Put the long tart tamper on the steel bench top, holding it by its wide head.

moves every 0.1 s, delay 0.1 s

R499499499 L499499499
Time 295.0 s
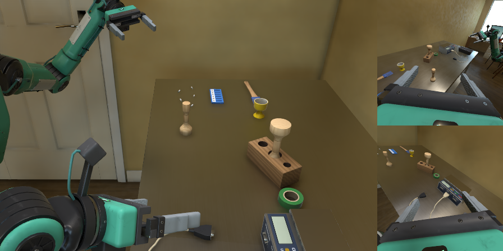C533 R494600343570546555571461442110e410647276 L461588524560527425421505438110e368645557

L504502498
L511507497
L522513495
L532518492
L539521488
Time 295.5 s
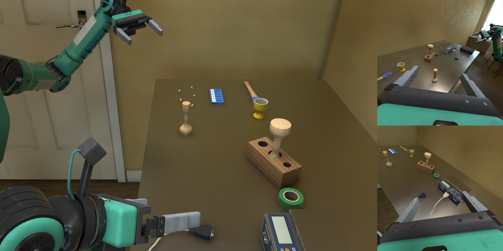C533 R494600343570546555571461442110e410647276 L468593523560527425421505439110e369645557

L542522484
L543521481e513480508
L542519478
L542516475
L542513471500500499500
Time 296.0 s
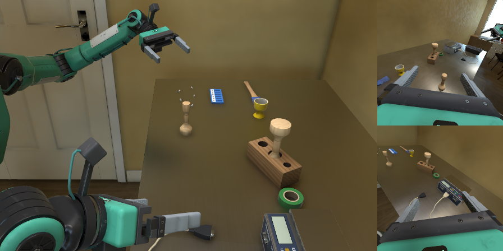C533 R494600343570546555571461442110e410647276 L492604514560527425421504439110e376636560

L535509473
L527506477
L523503479
L522503479501498501500e529501492
L524503474504496505500e536513486
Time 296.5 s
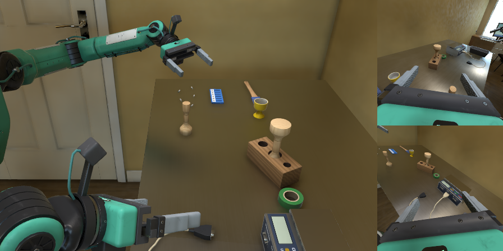C533 R494600343570546555571461442110e410647276 L510609502560527425421505438110e388622563

L526503471506494508500e543515481
L528501467507492510500e546508479
L528500465508490512500e550501476
L527498464509490512500
L526497463509490512500
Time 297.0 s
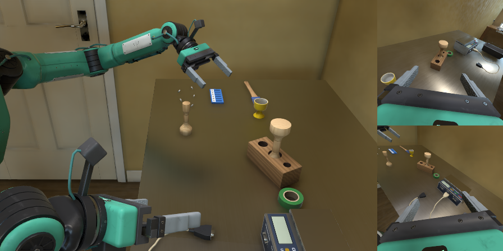C533 R494600343570546555571461442110e410647276 L525612486563547437430499429110e411626553

L525496462509489513500
L524496463509489513500
L524497462510490512500
L524498463509490512500e545478456
L524498464509490513500e542473453
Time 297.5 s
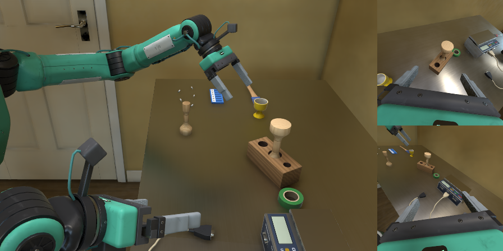C533 R494600343570546555571461442110e410647276 L540612466558570458445496417110e438621534

L524498465509490513500
L524500464509490512500
L523502466509490512500
L519504472508491510500
L515506479506493508500
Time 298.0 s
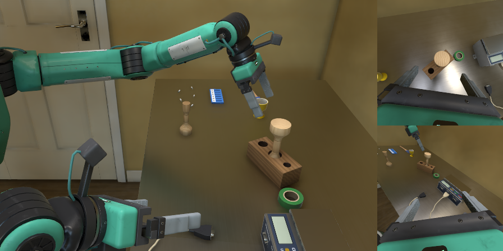C533 R495601343570546555571461442110e410647276 L554613448543588480462498407110e459606506

L508505490503496505500
L502502497
hold
L499500501500500499500
L499499500
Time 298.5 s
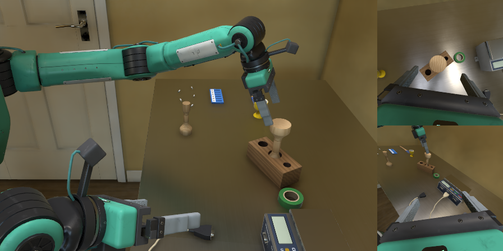C533 R494600343570546555571461442110e410647276 L557615444539591486467500406110e463602495

L499500500500500500493
L501504500
L505510501500500500486
L510518501
L513525500500500500493
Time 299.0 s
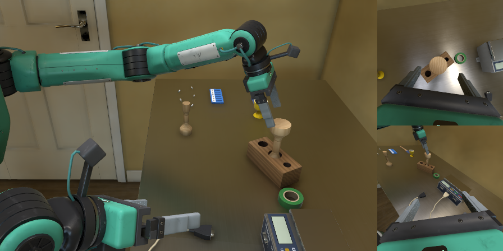C533 R494600343570546555571461442110e410647276 L559618444539591486467500406096e463603494

L513527499
L512525497500500499493
L509519497
L505514499
L502507500
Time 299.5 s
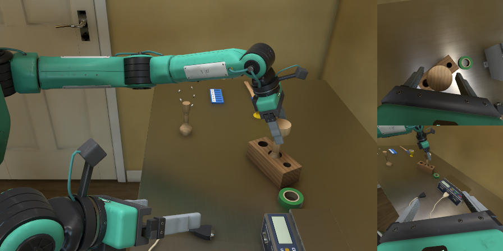C533 R494600343570546555571461442110e410647276 L566632443539591487467500406082e464607490

hold
hold
L498498500500500500460
L499499500500500500460
L499499500500500500460
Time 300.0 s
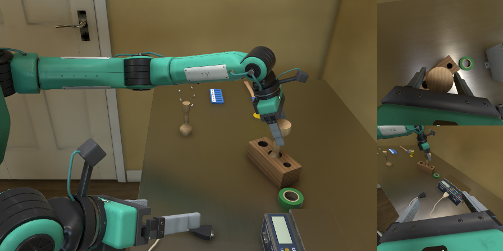C533 R494600343570546555571461442110e410647276 L567633442539591487467500406061e464608489

L499499501500500500490
L498499501500500500490
L498492501500500500490
L499482501
L499472500
L498468500
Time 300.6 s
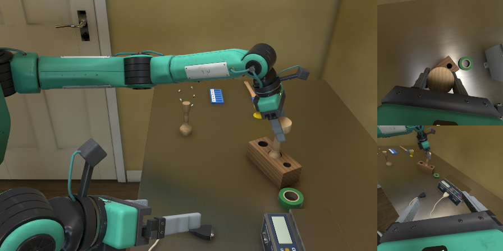C533 R495601343570546555571461442110e410647276 L567630443539591487467500406054e465606488

L498468501
L498471501
L498482500
L499493500
hold
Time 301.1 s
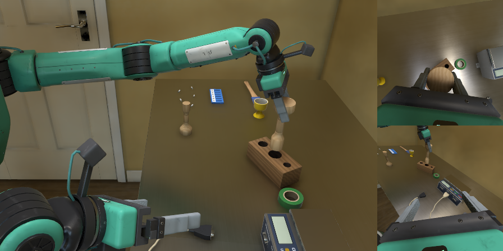C533 R494600343570546555571461442110e410647276 L567615442539591486467500406054e465597486

hold
L498498501
hold
hold
L497498501
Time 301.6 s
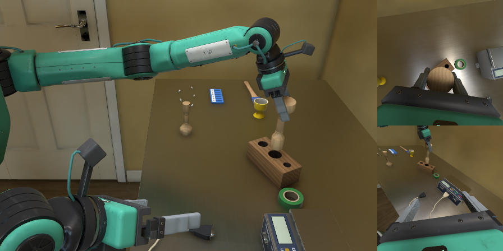C533 R494600343570546555571461442110e410647276 L567615442539591487467500406054e465597486

hold
L497498501
L498498501
hold
L498499500
L491499497
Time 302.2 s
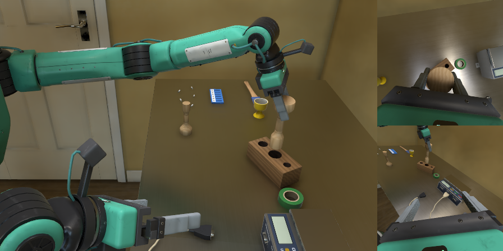C533 R494600343570546555571461442110e410647276 L566615443539591487467500406054e465597486

L481499493500501500500
L470498487500502500500
L461498483499503500500e497517515
L455503480499504501500
L455510480500504501500
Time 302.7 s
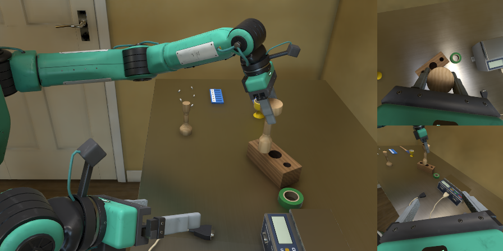C533 R494600343570546555571461442110e410647276 L555615437539591486465501406054e464602493

L466524485500503501500
L478538491499503501500
L490538496
L496530499500501500500
L498520500
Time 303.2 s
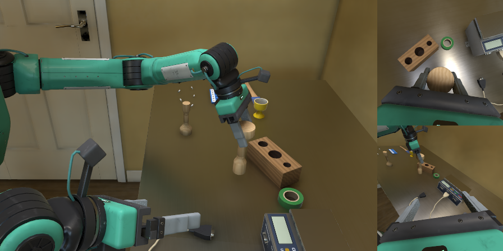C533 R494600343570546555571461442110e410647276 L540629430538591483460500409054e460614501

L499512500
L499505500
hold
hold
L499501501500500500529
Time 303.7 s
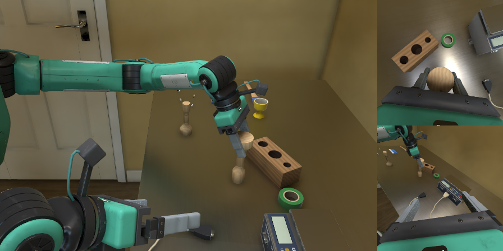C533 R494600343570546555571461442110e410647276 L540635430538591483459500409054e459618502

hold
hold
hold
L497495500500500500515
L495489502
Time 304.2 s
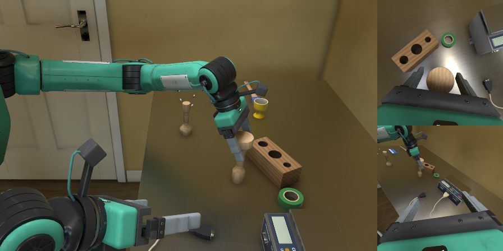C533 R494600343570546555571461442110e410647276 L540636430538591483459500409083e459618502

L492480504500500500504
L488471506
L484465507500500500504
L483462508
L485466507500500500504
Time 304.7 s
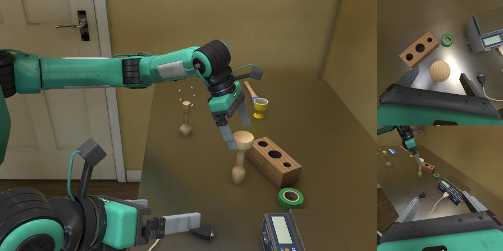C533 R494600343570546555571461442110e410647276 L535624432538591483459500409106e459613504

L488472506
L492482504
L496491502
hold
hold
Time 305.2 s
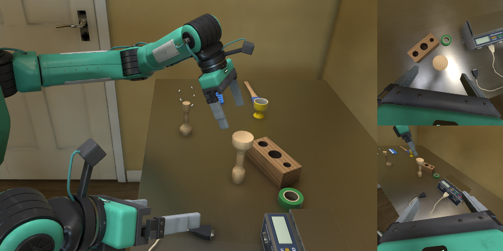C533 R494600343570546555571461442110e410647276 L530612434538591483459500409110e459607506

hold
hold
L499500500
hold
hold
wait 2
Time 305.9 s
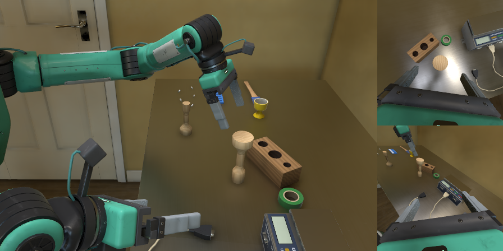C533 R494600343570546555571461442110e410647276 L530612434538591483459500409110e459607506

hold
hold
hold
hold
hold
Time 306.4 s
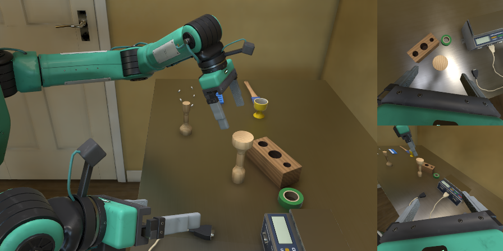C533 R494600343570546555571461442110e410647276 L530612434538591483459500409110e459607506

done
